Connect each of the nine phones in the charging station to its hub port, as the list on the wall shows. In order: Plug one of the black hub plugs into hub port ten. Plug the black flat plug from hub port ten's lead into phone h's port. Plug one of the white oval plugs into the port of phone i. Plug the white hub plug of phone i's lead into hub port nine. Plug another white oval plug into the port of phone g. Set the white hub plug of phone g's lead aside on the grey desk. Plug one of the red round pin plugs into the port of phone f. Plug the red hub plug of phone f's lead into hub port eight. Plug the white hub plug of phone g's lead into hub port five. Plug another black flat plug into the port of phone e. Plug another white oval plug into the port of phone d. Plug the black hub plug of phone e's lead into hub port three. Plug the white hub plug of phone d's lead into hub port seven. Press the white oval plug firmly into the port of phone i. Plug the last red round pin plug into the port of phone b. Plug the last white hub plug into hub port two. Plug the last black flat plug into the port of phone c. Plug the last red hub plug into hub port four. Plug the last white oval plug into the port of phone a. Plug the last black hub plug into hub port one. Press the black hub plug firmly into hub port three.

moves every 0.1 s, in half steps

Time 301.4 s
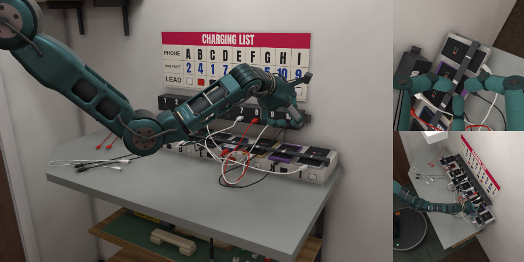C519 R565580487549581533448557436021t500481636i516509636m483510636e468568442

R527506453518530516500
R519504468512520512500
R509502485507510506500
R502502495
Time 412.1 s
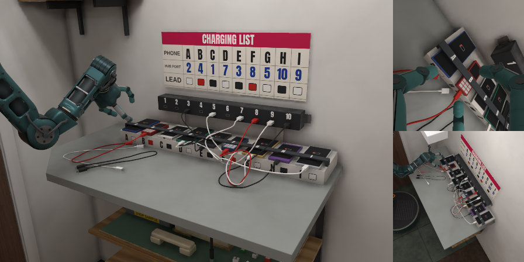C519 R430590565536572560593475474074t500455652i540523652m461523652e387580488

R389540489481510529500
R389542489481510529500m500500501
R391544489479510528500
R392546488480508526500
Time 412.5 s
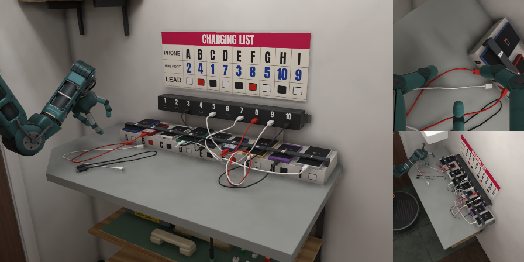C519 R405600562524586545595490469074t500455652i539523652m460523653e377584486

R395548487482508527500
R412548487483508523500
R429546488485506520500
R448538490488504517500
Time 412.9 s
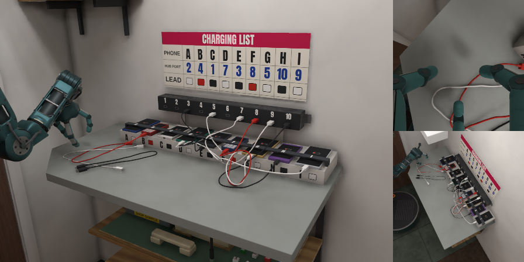C519 R386610558512594533593501464074t500455652i539523652m461523653e369586482

R466528494492504514500
R484516497
hold
R500500500500500500500
hold
R500500500
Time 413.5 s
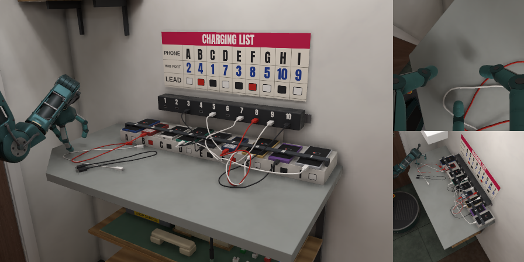C519 R383613558508595530593504463074t500455652i539523652m461523653e368587480

R497506501
R494514499
R496518500
R498518499
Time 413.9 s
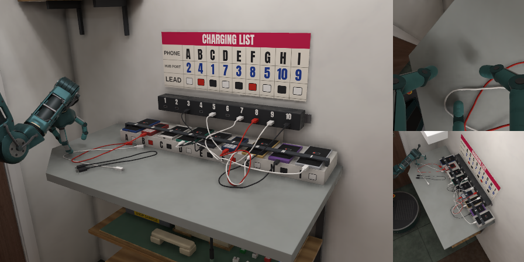C519 R382615558508595530593504463074t500455652i539523652m461523653e367587479

R500514500
R497510501
R485506500
R472504499
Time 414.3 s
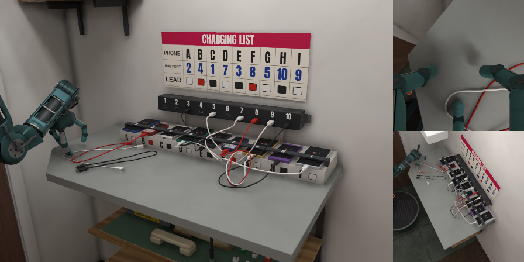C519 R381617558508595530593504463073t500455652i539523652m462522652e367587479

R467504496
R465504496
R461502494m497502500
R458502490499500502500
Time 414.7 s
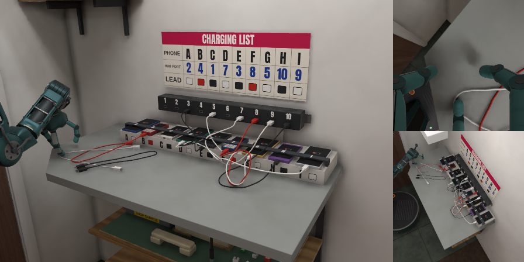C519 R374617557508595530593504463072t500455652i539523652m463521652e364588476

R458502490m496502501
R459502489
R459502489m496502501
R461502489
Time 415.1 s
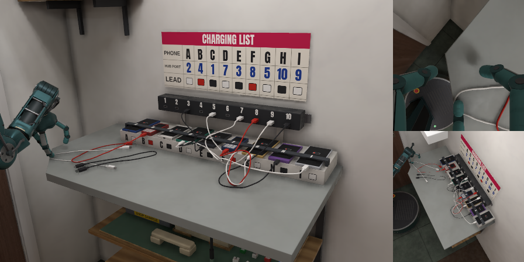C519 R366617555508595530593504463073t500455652i539523652m462522652e361589473

R475504493
R490502498
R504492502m501500500
R508484501m502499500
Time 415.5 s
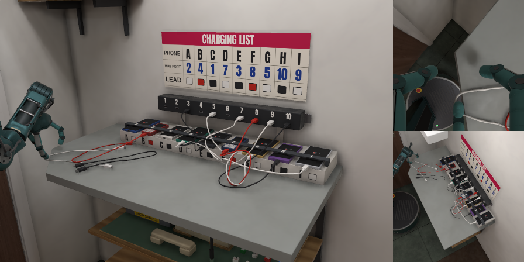C519 R362617554508595530593504463076t500455652i539523652m459524653e361589471

R508488501
R502494501
hold
hold
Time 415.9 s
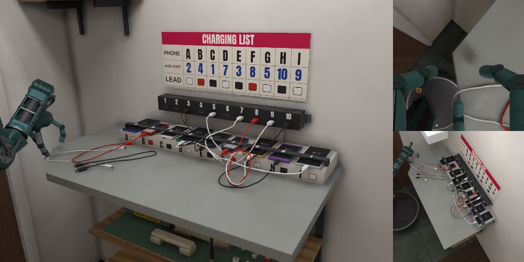C519 R363615554508595530593504463075t500455652i539523652m460523653e361589472

R500484500
R504468500t500504496i498499498m503498498
R522476501500506496500t500509491i493496491m508496491
R544492500499514493500t500512486i489494484m510494485
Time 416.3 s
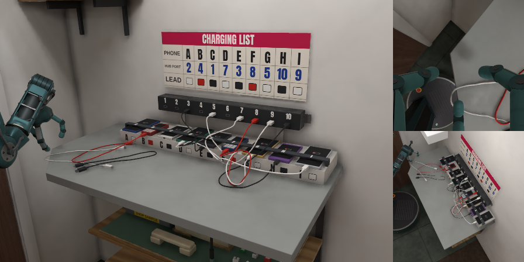C519 R365611554509595530592503461067t500459648i537521650m464521650e362588474

R569500497497522488500t500511488i490494486m510494486
R589502497496528483500t500509493i491495492m509495492
R602502497495530481500i491495498m509495497
R606500496496532479500i490494499m509495499
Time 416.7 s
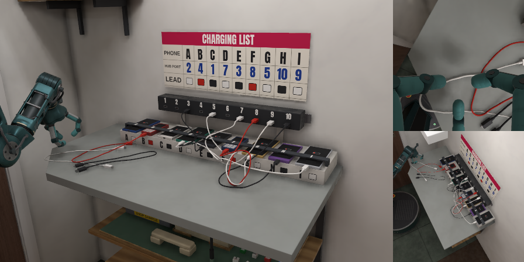C519 R383611554525594524583492445039t500472637i524514637m476514637e364588476

R609498495496534479500t500502500i496497500m505497500
R607498495495532481500t500505500i496497500m505497500
R596500494497528481500t500507500
R580500496498524484500t500505500
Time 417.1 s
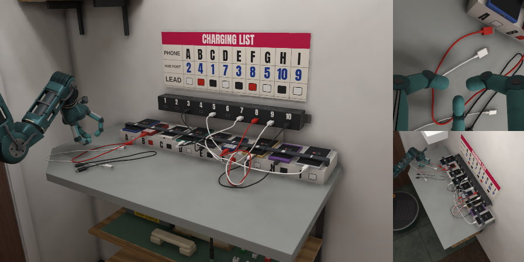C519 R404611552540590515568481429028t500475637i518511637m482510637e368587480

R561498496497518488500t500504500
R543498497498514490500t500501498i496498498m503498498
R521500498t500501500i499500500m500500499
Rt500501500m499500500
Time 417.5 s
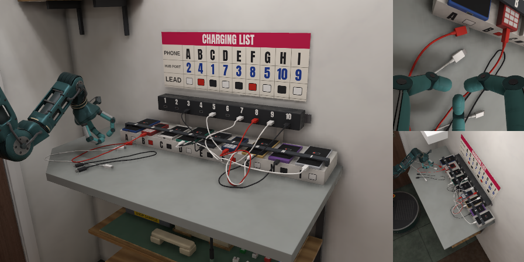C519 R416611551549587507557475421021t500480636i516509636m485509636e370586482

R500498500
hold
R502500501t500498500i503502500m498501500
R511504509m498501500
R521510518i502501500
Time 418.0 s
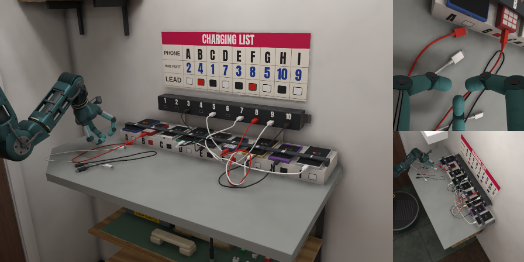C519 R417611552549587508556475421024t500479637i518510636m482510636e370586482

R531516524
R536522527
R534528526501500498500
R527532523
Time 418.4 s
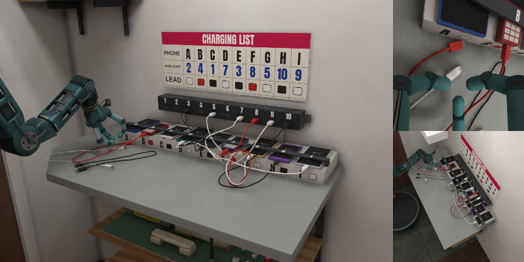C519 R425616558549587507556475421026t500479637i519511636m482511636e374584487

R518532514503500499500
R509530508
R505524504
R502518501t500504500i498499500m502499500
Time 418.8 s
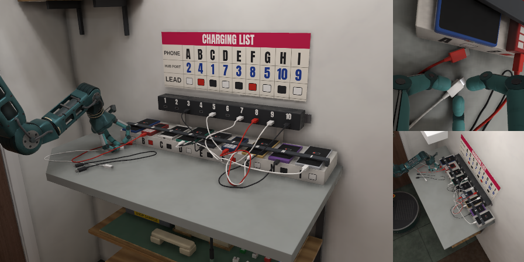C519 R427622560550586508556475421026t500479637i519511636m482511636e375584487

Rt500506500i496498500m504498500
Ri496498500
Rt500504500i496498500m504498500
Rt500499500i496498500m499500500
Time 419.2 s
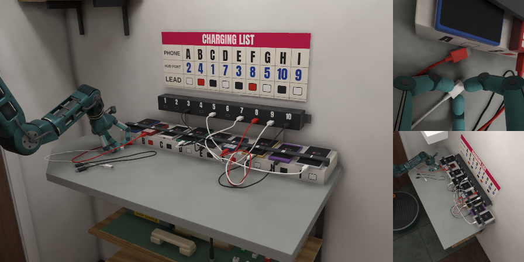C519 R427623560550586508556475421018t500484637i515509636m484509637e374584487

Ri496498500
Ri496497500
R500504500i496497500
Ri496497500
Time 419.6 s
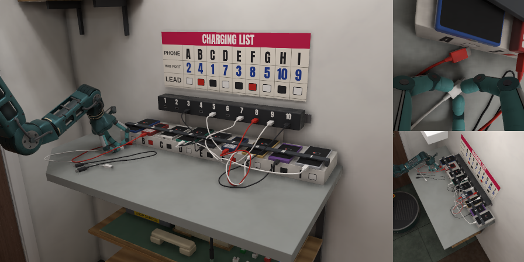C519 R427623560550586508556475421016t500482637i510506637m484510636e375584487

Ri496497500
Ri495497500
Rt500501499i499500499
Rt500504498i496498497m504498498
hold
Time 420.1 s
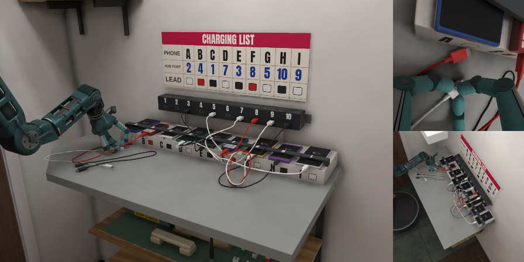C519 R427623560550586508556475421011t500484636i506503635m484509636e375584487

Rm504497498
Rt500504498i497498498m505497497
Rm506496497
Rt500505497i497498498m507496496
Rt500506497m508496496
Ri497499498m508495495
hold
Rt500507496i498499498m510494494
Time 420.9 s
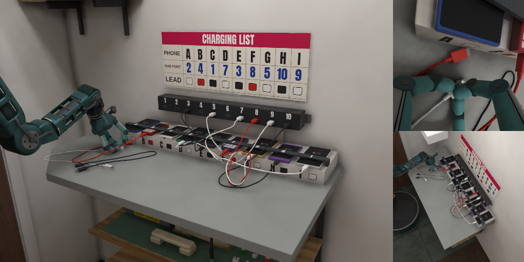C519 R427623560550586508556475421007t500484636i500500631m484509636e375584487

hold
Rt500508495i498499498m511494493
R500500500t500509494i497499498m512493492
R500492500
R501476498501496498500t500510493i498499498m513493491
R503458497502490496500t500507495i501501501m510494493
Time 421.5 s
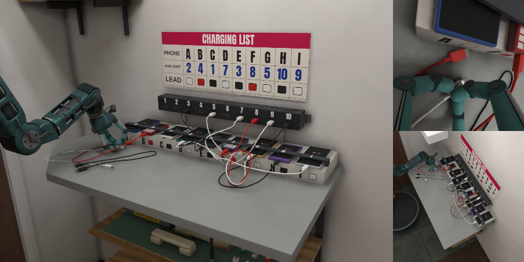C519 R427620560550586509557475422009t500484637i497498629m484509636e375584487

R512440492501482494500t500506496i503502503m508495495
R525424489501478494500
R536418487502474495500i502501502m509495495
R544416484501472492500t500507495i499499499m511494493
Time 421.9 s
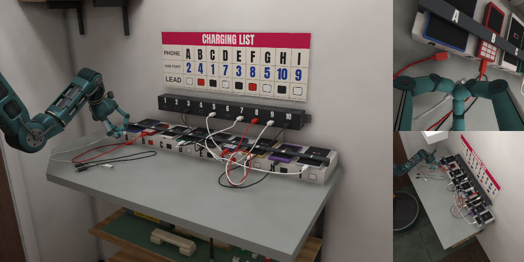C519 R432605558552584518568473431007t500484637i499500631m484509637e379583489

R552418486502472490500t500509494i497498497m513493491
R557426490502470490500t500510493i496497496m514492490
R568436499504468491500t500509494i498499498m513493491
R579450509505468489500t500505496i503502502m509496494
